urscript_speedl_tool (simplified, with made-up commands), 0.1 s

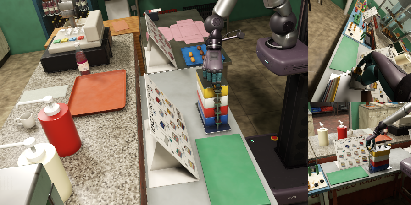R 176 623 988, 0 100 0, -20 0 -98, 11, tips 14 28 124, 17 64 125, 7 43 71, -10 40 64, -21 40 57. Base. Camera 872, -7 56 82, 99 13 0

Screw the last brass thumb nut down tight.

speedl(in_tool([0.000, 0.000, 0.000, 0.00, 0.00, 0.00]), a=5)
rq_move(225)
set_thumb([-0.011, -0.082, 0.019])
set_index([-0.010, 0.076, 0.019])
set_middle([0.000, 0.000, 0.000])
set_ring([0.000, 0.000, 0.000])
set_little([0.000, 0.000, 0.000])
set_base([0.000, 0.000, 0.00])
